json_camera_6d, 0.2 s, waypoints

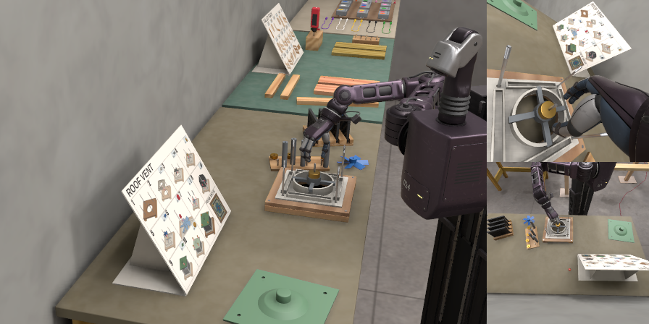R 220 -18 1959, -4 90 42, -86 18 -47, 46, tips 13 10 105, 20 68 105, 6 68 105, -8 34 55, -18 33 51. Base. Camera 951, 2 -90 -43
{"arm": {"position": [0.220, -0.018, 1.959], "rotation": [0.504, 0.385, -0.774, -0.863, 0.183, -0.471], "gripper": 0.046, "thumb": [0.013, 0.010, 0.105], "index": [0.020, 0.068, 0.105], "middle": [0.006, 0.068, 0.105], "ring": [-0.008, 0.034, 0.055], "little": [-0.018, 0.033, 0.051]}, "base": [0.000, 0.000, 0.000]}

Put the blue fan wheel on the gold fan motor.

{"arm": {"position": [0.228, -0.059, 1.993], "rotation": [0.434, 0.399, -0.808, -0.900, 0.152, -0.409], "gripper": 0.046, "thumb": [0.013, 0.010, 0.104], "index": [0.019, 0.069, 0.105], "middle": [0.006, 0.068, 0.105], "ring": [-0.008, 0.034, 0.055], "little": [-0.018, 0.033, 0.051]}, "base": [0.000, 0.000, 0.000]}
